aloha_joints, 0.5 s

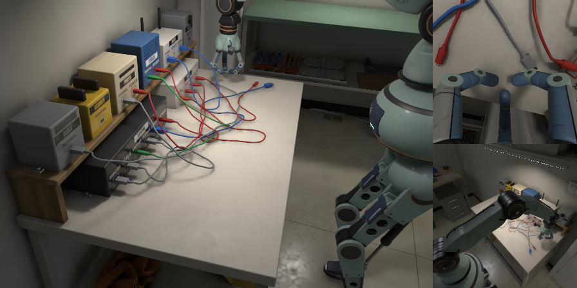R joints 14 55 70 2 49 -6, 598 -157 37, 0 0 -100, 99 -17 0, 22, tips 0 -19 132, 17 10 133, -17 10 132. Torso joints 307. Base. Camera 337 1135 565, 18 -82 -54, -97 -24 4
[0.251, 0.966, 1.225, 0.030, 0.857, -0.098, 0.16, 0.000, -0.019, 0.132, 0.017, 0.010, 0.133, -0.017, 0.010, 0.132, 0.307, 0.000, 0.000, 0.000]

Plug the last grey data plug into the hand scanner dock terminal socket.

[0.216, 0.977, 1.237, 0.026, 0.834, 0.010, 0.13, 0.000, -0.018, 0.131, 0.013, 0.008, 0.131, -0.013, 0.008, 0.131, 0.307, 0.000, 0.000, 0.000]
